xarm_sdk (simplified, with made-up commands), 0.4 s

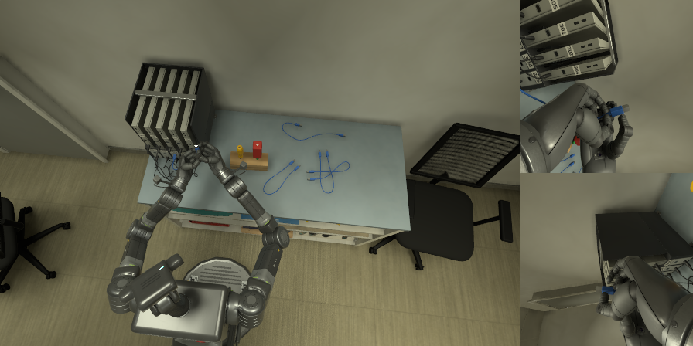R 611 56 358, 15 85 51, 88 12 -45, 12, tips 17 27 107, 18 66 108, 7 43 73, -10 41 63, -22 40 58. L 608 40 331, 57 -76 31, -81 -46 35, 0, tips 18 -37 106, 19 -52 108, 7 -45 63, -10 -42 56, -22 -42 51. Base. Camera 153 -239 1354, 35 3 -93, 10 -99 1
right.set_servo_cartesian([611.1, 56.0, 357.6, -41.8, -47.0, -49.3])
right.set_gripper_position(108)
right.move_thumb(17.1, 27.4, 106.5)
right.move_index(17.5, 66.2, 107.8)
right.move_middle(6.5, 43.1, 73.2)
right.move_ring(-10.1, 41.1, 63.5)
right.move_little(-21.7, 39.7, 58.0)
left.set_servo_cartesian([607.6, 40.3, 331.1, 48.8, -62.2, 74.4])
left.set_gripper_position(0)
left.move_thumb(17.7, -36.7, 105.7)
left.move_index(19.1, -51.5, 107.8)
left.move_middle(6.8, -45.0, 62.5)
left.move_ring(-10.0, -42.4, 56.0)
left.move_little(-21.8, -41.6, 51.1)
base.move(0.0, 0.0, 0.0)

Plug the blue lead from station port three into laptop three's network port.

right.set_servo_cartesian([597.5, 38.5, 327.2, -42.4, -53.8, -50.5])
right.set_gripper_position(105)
right.move_thumb(17.1, 27.7, 106.5)
right.move_middle(5.6, 43.7, 75.2)
right.move_ring(-10.1, 41.1, 64.7)
right.move_little(-21.3, 39.2, 59.2)
left.set_servo_cartesian([608.0, 66.6, 331.8, 55.6, -60.8, 67.6])
left.move_thumb(18.8, -47.5, 99.8)
left.move_index(21.2, -40.2, 99.9)
left.move_middle(6.8, -45.1, 62.5)
left.move_ring(-10.1, -42.7, 55.7)
left.move_little(-21.2, -40.8, 51.7)
base.move(0.0, -0.1, 0.0)
